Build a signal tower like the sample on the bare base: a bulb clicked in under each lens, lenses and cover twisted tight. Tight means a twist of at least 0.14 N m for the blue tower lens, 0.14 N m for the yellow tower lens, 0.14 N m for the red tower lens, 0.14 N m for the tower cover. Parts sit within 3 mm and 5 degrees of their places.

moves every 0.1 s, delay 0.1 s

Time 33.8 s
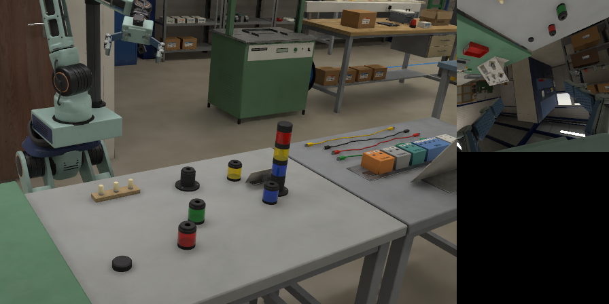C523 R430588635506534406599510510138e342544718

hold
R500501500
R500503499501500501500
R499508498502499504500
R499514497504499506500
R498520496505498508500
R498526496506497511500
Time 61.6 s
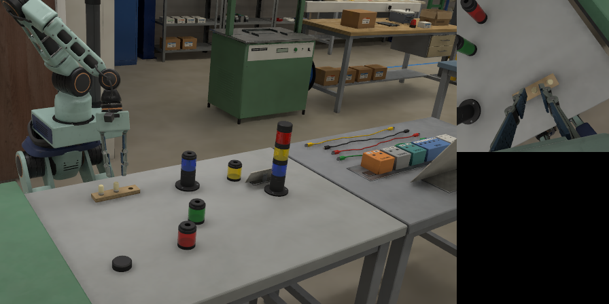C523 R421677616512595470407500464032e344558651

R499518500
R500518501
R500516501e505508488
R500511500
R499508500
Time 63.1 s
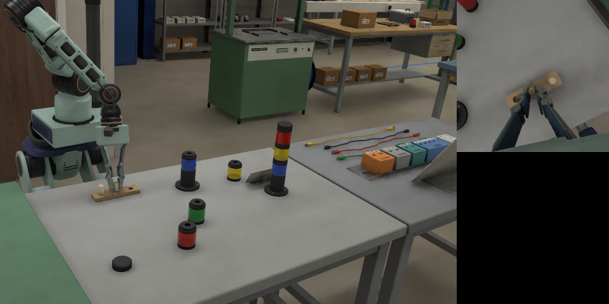C523 R421687616512595470407500464015e348562645

hold
R500491499500497500500
R502481500500493500500
R510473505500490500500
R520469509500488500500e493495509
R530470514500488500500e499499501
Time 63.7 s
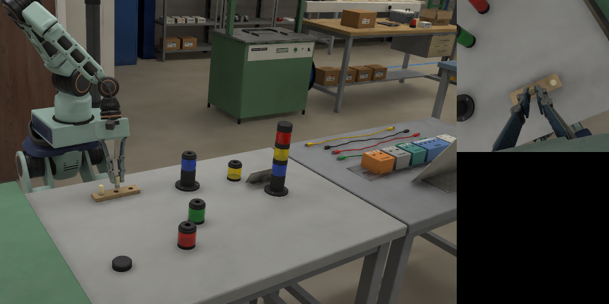C523 R425676618516595472413500451015e344558650

R537471517500488500500e507501496
R541473519500487500500e513502493
R541474519500487500500e516503491
R542476520500487500500e519503490
R543477520500487500500e523504490
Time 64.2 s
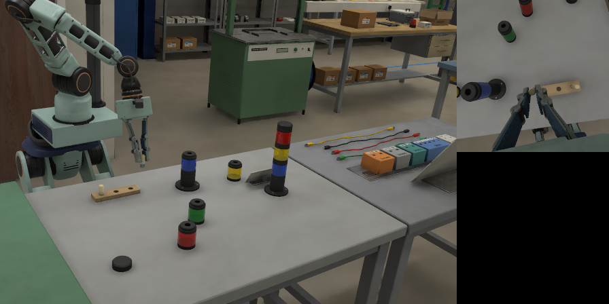C523 R447661628522595476427500432015e351559646

R543479520500488499500e525504490
R543480520500488499500e527505490
R543483520500487499500e530507490
R540487519500487500500e529508491
R531496514500489499500e524509491
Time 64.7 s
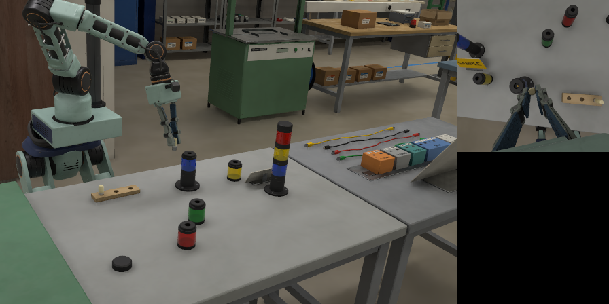C523 R470651638526595482445500416015e367563641

R520505509500491499500
R510507505500493499500
R503505501
R500502500
hold
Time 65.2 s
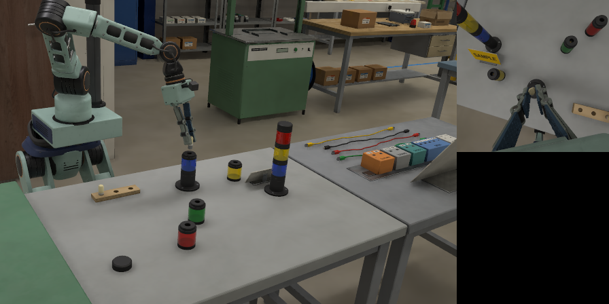C523 R476654641529595485454500411015e371565638

hold
R500501500
R499503500
R499505500
R500505500
R500505501
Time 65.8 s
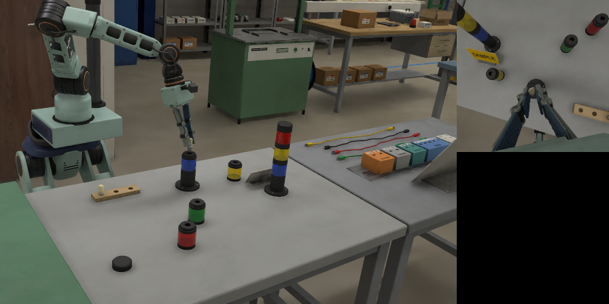C523 R475656641528595485454500411015e372565638

R500505501
R500505500
R500505499
R500505500
R500504501
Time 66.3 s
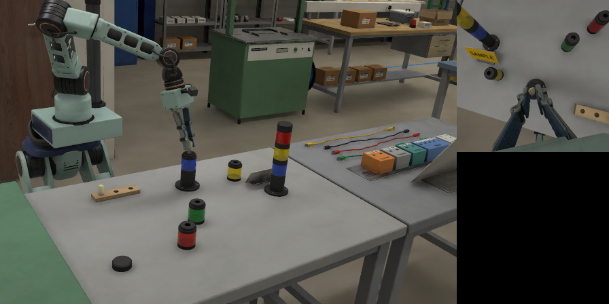C523 R475658641529595485454500411015e372566638

R500505500
R500505500
R500505500
R500505500
R500504500
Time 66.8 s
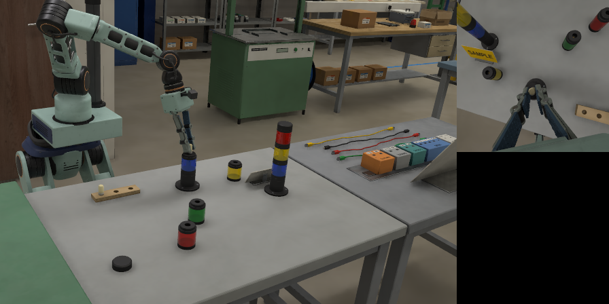C523 R475660641529595485454500411015e373566638

hold
hold
R500502500e499503497
R500500500
hold
hold
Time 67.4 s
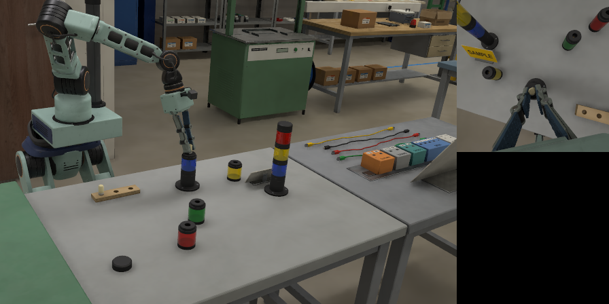C523 R475660641528595485454500411015e373567637

hold
R500499500
hold
hold
R500499500500500500518
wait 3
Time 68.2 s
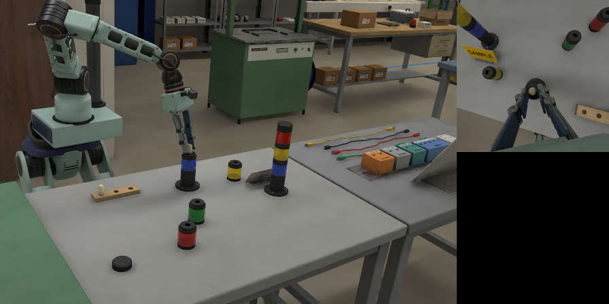C523 R475660641528595485454500411034e373567637

hold
hold
R500496500500499499500
R500487500500498499500
R504479502500497500500
R511475505499496500500
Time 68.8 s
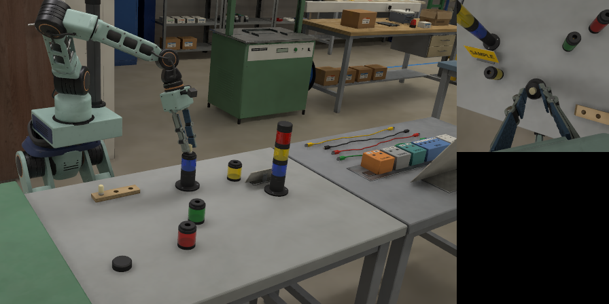C523 R475656641530594485455500411033e371566638

R522481512499495499500e515502501
R534493519500495499500e530507499
R542505523500496499539e542509500
R544512525500496499500e545511502
R541517524500495499500e543514503
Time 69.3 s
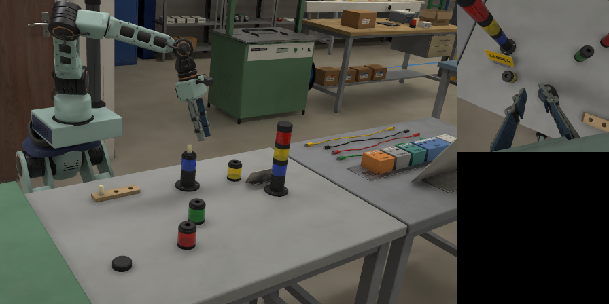C523 R492652650531594488463500407037e388569638

R540520522499495499500e542517504
R539524521499495498500e540519504
R535527520500496498500e535520504
R526527515500496498500e527519503
R517525510500496498500e518516500
